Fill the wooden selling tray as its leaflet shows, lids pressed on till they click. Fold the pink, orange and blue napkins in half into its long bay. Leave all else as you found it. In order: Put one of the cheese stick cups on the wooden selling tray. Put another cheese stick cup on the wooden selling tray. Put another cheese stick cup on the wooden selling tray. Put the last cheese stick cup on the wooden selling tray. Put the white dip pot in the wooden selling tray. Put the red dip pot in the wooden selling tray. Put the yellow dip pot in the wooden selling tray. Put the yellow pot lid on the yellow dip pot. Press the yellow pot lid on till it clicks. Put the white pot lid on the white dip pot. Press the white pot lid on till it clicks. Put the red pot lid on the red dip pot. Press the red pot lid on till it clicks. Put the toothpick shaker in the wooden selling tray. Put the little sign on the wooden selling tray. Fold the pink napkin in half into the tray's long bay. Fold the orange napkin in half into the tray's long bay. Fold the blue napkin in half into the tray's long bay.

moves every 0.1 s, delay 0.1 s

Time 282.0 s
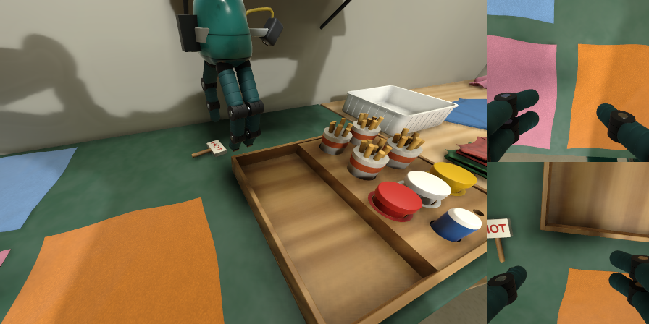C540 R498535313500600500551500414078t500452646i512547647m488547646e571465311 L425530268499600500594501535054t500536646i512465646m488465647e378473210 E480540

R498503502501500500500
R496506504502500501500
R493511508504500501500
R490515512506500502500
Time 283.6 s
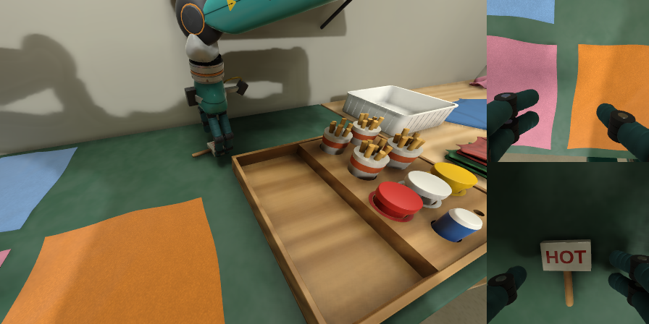C540 R487561343496599512550512414077t500452646i512546647m488546646e556481309 L425530268499600500594501535054t500536646i512465646m488465647e378473210 E480540

R501502503
hold
hold
R500501501499500500500t500502500i500498500m500498500
R500503501497500499500t500505500i500496500m500495500
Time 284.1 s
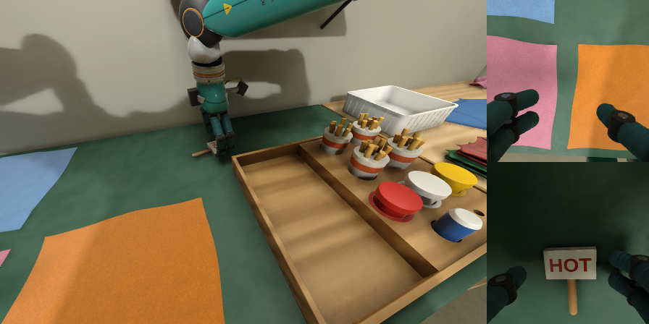C540 R488562344498599510550510414077t500452646i512546647m488546646e554482309 L425530268499600500594501535054t500536646i512465646m488465647e378473210 E480540

R499506501495500498500t500501500i500499500m500499500
R499508501494499498500t500504500i500496500m500496500
R499508501495499498500t500501500i500499500m500499500
R499508501496500498500t500504500i500497500m500496500
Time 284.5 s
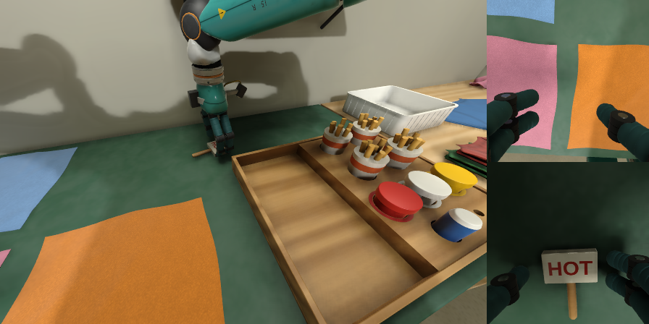C540 R488565344500600502551502414070t500456646i512543647m488543646e548485307 L425530268499600500594501535054t500536646i512465646m488465647e378473210 E480540

R499506500497500499500t500500499i500499500m500499500
R500504500t500501500
R500502500499500500500m500501500
hold
